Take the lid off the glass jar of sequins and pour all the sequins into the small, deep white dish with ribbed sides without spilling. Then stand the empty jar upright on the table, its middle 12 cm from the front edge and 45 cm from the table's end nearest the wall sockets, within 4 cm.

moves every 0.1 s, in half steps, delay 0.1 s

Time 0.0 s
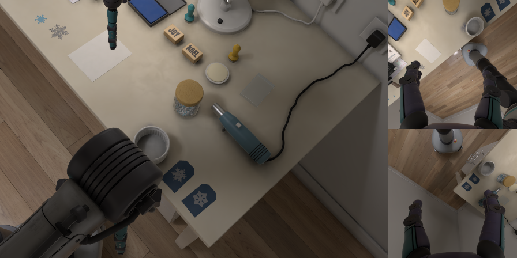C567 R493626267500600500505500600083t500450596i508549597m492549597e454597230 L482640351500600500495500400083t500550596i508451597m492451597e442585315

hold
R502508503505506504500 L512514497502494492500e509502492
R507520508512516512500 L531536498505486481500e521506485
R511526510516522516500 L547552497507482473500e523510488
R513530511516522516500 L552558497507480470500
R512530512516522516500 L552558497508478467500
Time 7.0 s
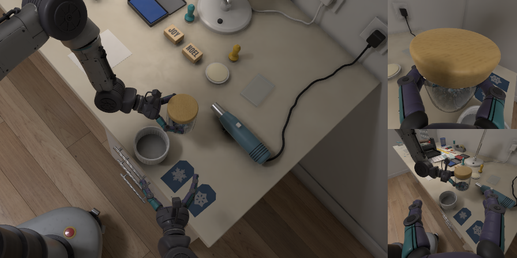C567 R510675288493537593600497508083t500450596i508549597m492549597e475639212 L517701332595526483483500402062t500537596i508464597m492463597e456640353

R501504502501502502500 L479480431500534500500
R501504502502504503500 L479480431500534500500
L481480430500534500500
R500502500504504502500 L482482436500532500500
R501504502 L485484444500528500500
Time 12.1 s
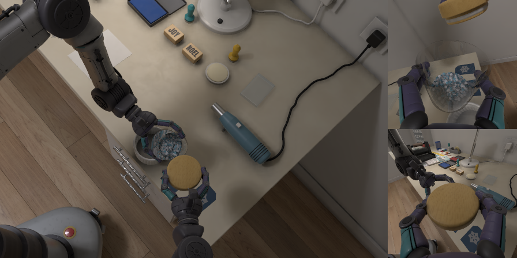C567 R517680294496534594600500505063t500463596i508537597m492537597e473649227 L510696314577526442437543436062t500537596i508464597m492463597e458634351

L501506525527510479500
L501508525527510479500
L503508524527510479500
L503512524528508481500
L500514523528508481500
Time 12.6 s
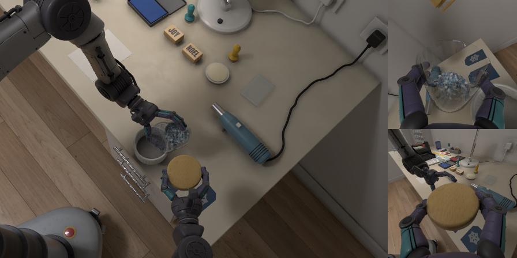C567 R517680294496534594600500505063t500463596i508537597m492537597e473649227 L511698321576526441442569456062t500537596i508464597m492463597e458635351

L500514523527510479500
L501516525527510479500
L503514524529510478500e498518504
L503514524529510478500
L501516525528510481500
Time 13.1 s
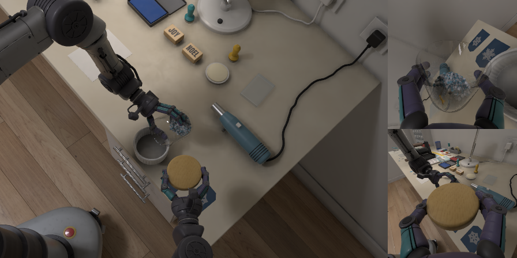C567 R517680294496534594600500505063t500463596i508537597m492537597e473649226 L512703327576527441455587481062t500537596i508464597m492463597e459639351

L502514522525508483500
L501508513516504488500
L499502505506502494500
L498498501
hold
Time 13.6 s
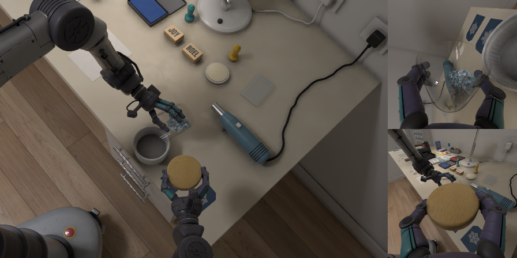C567 R517680294496534594600500505063t500463596i508537597m492537597e473649226 L512705331576527441464593497062t500537596i508464597m492463597e459642351

L499498498
hold
hold
L497500499510500489500
L496500498521500476500
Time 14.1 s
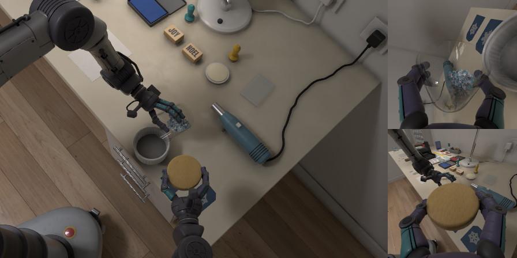C567 R517680294496534594600500505063t500463596i508537597m492537597e473649226 L512705331577527442465593497062t500537596i508464597m492463597e459642351

L492498495525500471500
L491496493525500471500
L490500492525500471500
L490502492525500471500
L490500492523500472500
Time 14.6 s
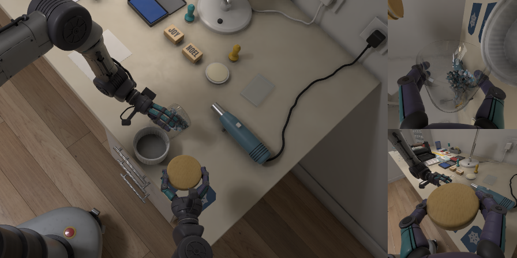C567 R517680294496534594600500505063t500463596i508537597m492537597e473649226 L510705330583519447490598519062t500537596i508464597m492463597e457644352

L489498493521500473500
L491498493521500476500
L491502493519500477500t500464491i500530495m500530495
L490502492517500478500
L490500492518500480500
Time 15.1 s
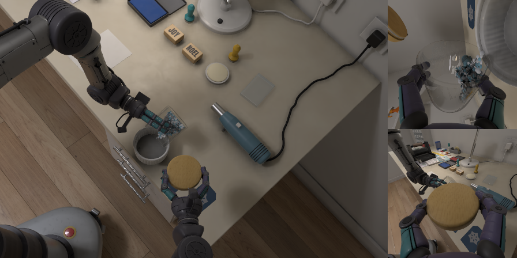C567 R517680294496534594600500505063t500463596i508537597m492537597e473649226 L508706328586508450513591538062t500537596i508464597m492464597e457648352

L490500492518500480500
L491500493519500477500
L491498493519500477500
L490498492518500480500
L490498492518500480500
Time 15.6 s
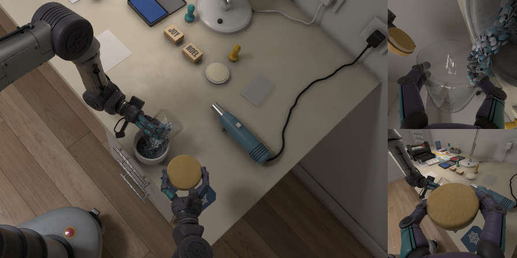C567 R517680294496534594600500505063t500463596i508537597m492537597e473649226 L506706326587501451529580552062t500538596i508464597m492464597e457651351

L491498493516500481500
L495498496511500487500
hold
hold
hold
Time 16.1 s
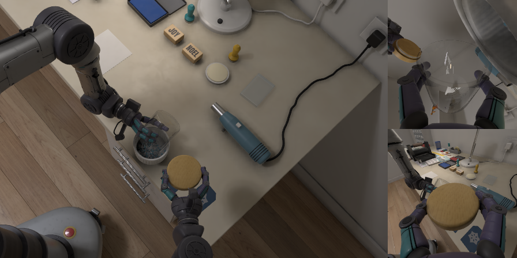C567 R517680294496534594600500505063t500463596i508537597m492537597e473649226 L504706325587496451537571559062t500537596i508464597m492464597e457653350

hold
hold
L506492506490500511500
L513484511479500524500
L515480514475500532500
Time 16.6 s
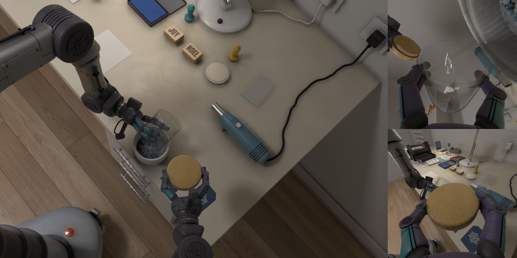C567 R517680294496534594600500505063t500463596i508537597m492537597e473649226 L505705326587498451533576556062t500538596i508464597m492464597e457652351

L516480516475500532500e489466513
L517480513475500529500e486474515
L517480513475500529500e492472510
L516480516474500530500
L516478516474500530500
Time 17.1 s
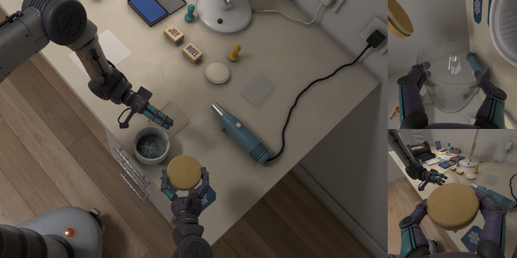C567 R517680294496534594600500505063t500463596i508537597m492537597e473649226 L510700330586511450509593535062t500538596i508464597m492464597e455644354

L515482514475500529500
L514484515474498527500
L503490517470492520500
L491498520468484512500
L485504521468480505500
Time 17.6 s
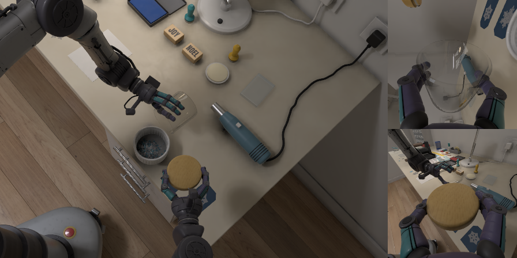C567 R517680294496534594600500505063t500463596i508537597m492537597e473649227 L513697334584517449486599510062t500538596i508464597m492464597e454638354

L480508521469478502500
L479510520469478502500
L480508521469478502500
L480508521469478502500
L480508521469476502500
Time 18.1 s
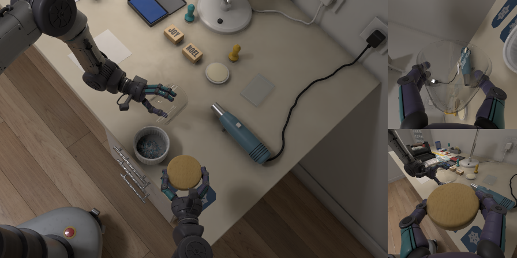C567 R517680294496534594600500505063t500463596i508537597m492537597e473649227 L508699340593506464485596478062t500538596i508464597m492464597e450643357

L481508519467476503500
L481508519469478502500
L479508520469478502500
L480508521469478502500
L480508521469478502500
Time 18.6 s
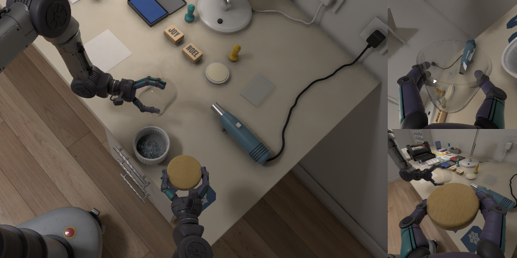C567 R517680294496534594600500505063t500463596i508537597m492537597e473649226 L503701346599501483490585448062t500538596i508464597m492464597e447647359

L482508520469478502500
L481508519469476502500
L481506519469476502500
L482506520469478502500
L480508521469478502500
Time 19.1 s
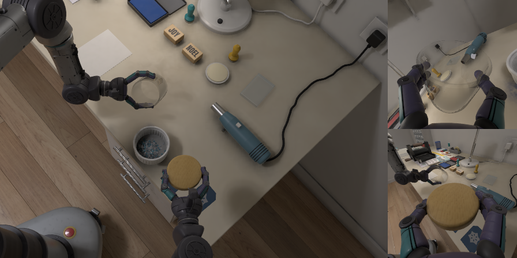C567 R517680294496534594600500505063t500463596i508537597m492537597e473649227 L498704352600501504502566425062t500538596i508464597m492464597e444649360

L479508520467478503500
L481508519467478503500
L482506520469478502500
L482506520469476502500
L482508520469476502500
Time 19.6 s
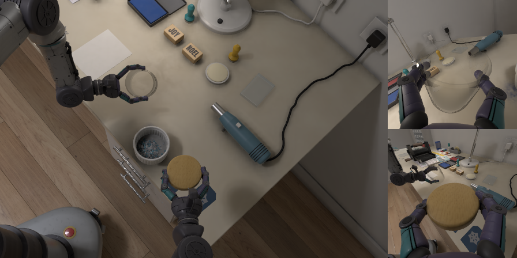C567 R517680294496534594600500505063t500463596i508537597m492537597e473649227 L493706358597508523518541411062t500537596i508464597m492464597e441650361

L482508520469478502500
L482506520469478502500
L480506521469478502500
L480508521469478502500
L482510520469478502500
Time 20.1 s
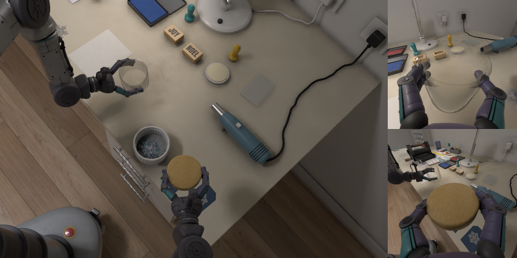C567 R517680294496534594600500505063t500463596i508537597m492537597e473649227 L488709364590519539537515408062t500537596i508464597m492464597e437649363

L486526515476482503500
L492542510483488503500
L496546505491494501500
L498536501
L499520498
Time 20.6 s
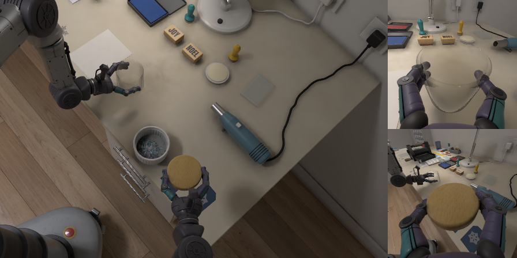C567 R517680294496534594600500505063t500463596i508537597m492537597e473649226 L485718367585528546547500412062t500537596i508464597m492464597e440652361

hold
hold
hold
R500504504500506500500 Lt500471496i500523498m500524498
R501508509500512500500 Lt500490500i500508500m500508500
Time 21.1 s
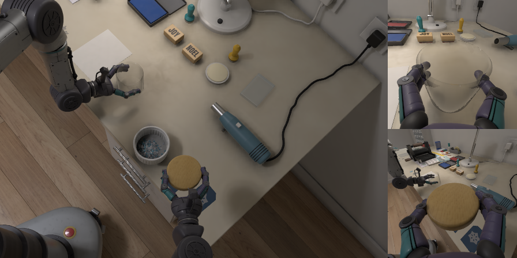C567 R517680294496534594600500504063t500463596i508537597m492537597e473649226 L485719366585528546547500412062t500537596i508464597m492464597e442654360

R500510512500514500500 Lt500501500i500499500m500499500
R500512512500516500500
R501512509500516500500 Li500499500m500499500
R501510509501514502500 Lt500500501
R501510509501514502500 Lt500502500i500497500m500497500
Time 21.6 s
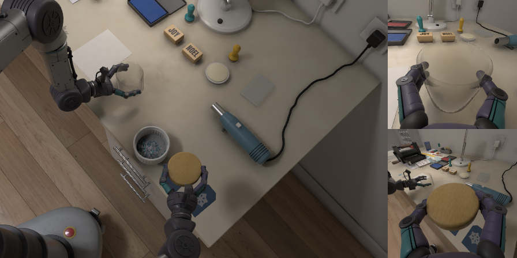C567 R517683297509534594600500491063t500463596i508537597m492537597e474648223 L485719367585528546547500412067t500540595i508462597m492462597e442654360

R499512510498514501500 L496498498t500507499i500494500m500494500
R499512510498514501500 L482488490t500508499i500491500m500491500
R499510510500514500500 L465474481t500508500i500491500m500491500
R499510510500514500500 L451458469499502503500
R500510512500514500500 L449444458500508507500t500502501m500498500
